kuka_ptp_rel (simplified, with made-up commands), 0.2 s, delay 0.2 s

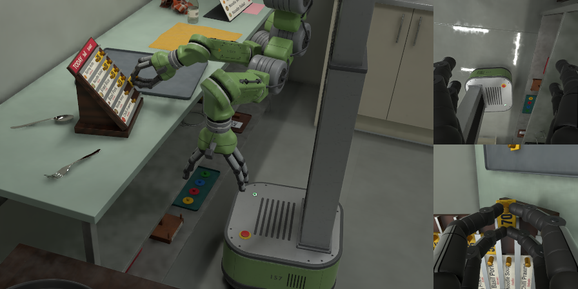R joints -50 3 21 85 112 83 24, 556 122 93, 85 0 -53, -53 -4 -85, 5, tips 18 -9 146, 18 11 146, -18 6 146, -18 -4 146. L joints 75 -21 81 54 119 149 -140, 186 583 90, 0 0 -100, 100 -8 0, 126, tips 18 74 147, 18 -74 147, -18 -74 147, -18 74 147. Torso joints 648. Base. Camera -12 1671 927, 15 -82 -56, -98 -21 4

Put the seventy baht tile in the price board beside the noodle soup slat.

R: PTP_REL {A1 0.83, A2 1.34, A3 0.72, A4 -1.10, A5 1.96, A6 2.25, A7 -2.96}
R: GRIP(0.0)
